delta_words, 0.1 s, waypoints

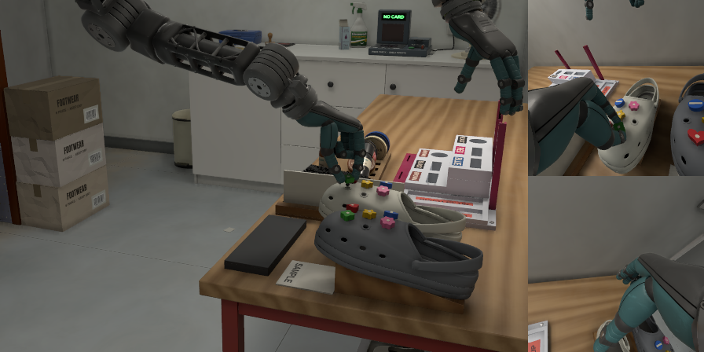R 374 192 999, 4 99 14, 51 10 -86, 96, tips 15 -12 123, 21 106 124, 4 106 125, -13 107 122. L 146 328 995, 17 97 -20, -90 7 -43, 5, tips 15 -32 124, 16 -61 126, 7 -44 67, -10 -41 59. Base. Camera 476, 0 32 95, 100 0 0

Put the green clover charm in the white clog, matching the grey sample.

R right 0 L down 5 tipaway 0 close 5t500494499i501506498m500500501r500500500 B500500500
